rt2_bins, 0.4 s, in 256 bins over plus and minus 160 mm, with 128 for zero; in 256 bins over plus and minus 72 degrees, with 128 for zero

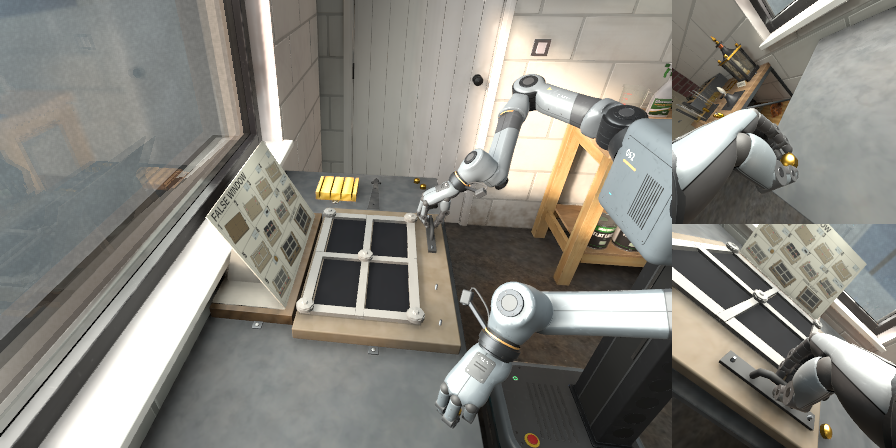R 551 -144 44, 1 -1 -100, 100 5 1, 7, tips 17 35 123, 25 59 124, 6 58 124, -14 42 56. L 552 458 56, 0 0 -100, -64 -77 0, 18, tips 18 -27 124, 25 -63 125, 6 -61 124, -14 -43 56. Base. Camera 704 862 718, 12 -81 -57, -99 -13 -1

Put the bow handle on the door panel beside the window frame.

0 128 128 128 128 128 128 239 127 118 131 128 133 130 128 133 130 128 128 128 128 128 128 128 128 128 247 128 128 128 128 128 128 128 127 128 128 128 128 128 128 128
